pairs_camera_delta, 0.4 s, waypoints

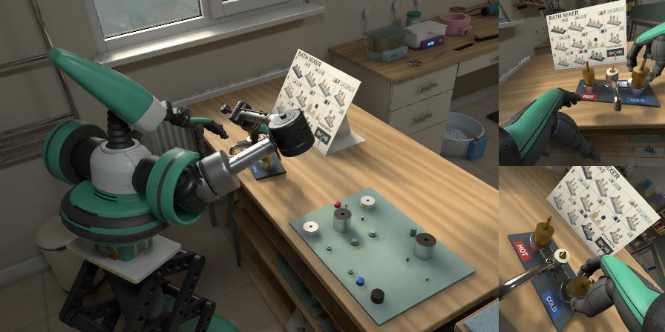R 53 -62 1518, 9 81 58, 73 -45 52, 43, tips 15 17 124, 23 75 125, 6 75 125, -10 41 62, -21 38 57. L -134 -87 1614, 45 86 26, -69 51 -51, 96, tips 15 12 123, 21 -106 124, 4 -106 125, -13 -107 122, -28 -104 102. Base. Camera 927, -10 -81 -58

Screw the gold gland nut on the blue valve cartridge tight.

R: position x=+0 y=+0 z=+0 rotation rx=-3.8 ry=-36.4 rz=-25.7 grip=+1 thumb thumb_x=+0 thumb_y=+0 thumb_z=+0 index index_x=+0 index_y=+0 index_z=+0 middle middle_x=+0 middle_y=+0 middle_z=+0 ring ring_x=+0 ring_y=+0 ring_z=+3 little little_x=+0 little_y=+1 little_z=+1 | L: position x=+0 y=+1 z=+0 rotation rx=+0.0 ry=+0.0 rz=+0.1 | base forward=+0 left=+0 turn_left=+0.0
